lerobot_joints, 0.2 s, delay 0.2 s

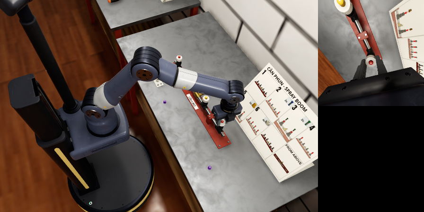R joints 31 44 59 0 77 65, 537 -281 121, 0 0 -100, 99 -10 0, 29. Torso joints 473. Base. Camera 57 -695 1130, 22 50 -84, 92 -40 0
{"j1.pos": 30.6, "j2.pos": 44.1, "j3.pos": 59.0, "j4.pos": 0.1, "j5.pos": 76.7, "j6.pos": 65.4, "grip.pos": 26, "t1.pos": 472.7, "forward.pos": 0.0, "left.pos": 0.0, "turn_left.pos": 0.0}

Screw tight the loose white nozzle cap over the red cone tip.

{"j1.pos": 30.5, "j2.pos": 44.1, "j3.pos": 59.0, "j4.pos": 0.0, "j5.pos": 76.8, "j6.pos": 120.1, "grip.pos": 16, "t1.pos": 472.8, "forward.pos": 0.1, "left.pos": -0.2, "turn_left.pos": 0.0}
